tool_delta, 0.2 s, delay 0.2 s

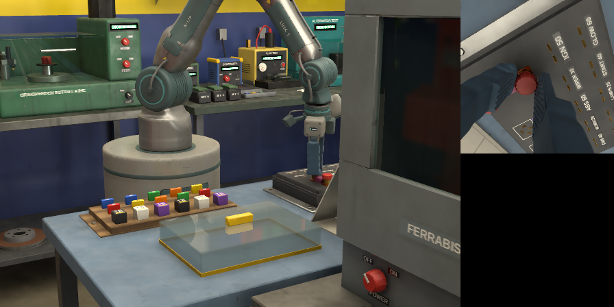R 220 423 1574, 2 99 11, 27 -11 96, 25. Base. Camera 499, 0 24 97, 100 0 0

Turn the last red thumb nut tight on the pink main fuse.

R489496499500489603494 B500500500
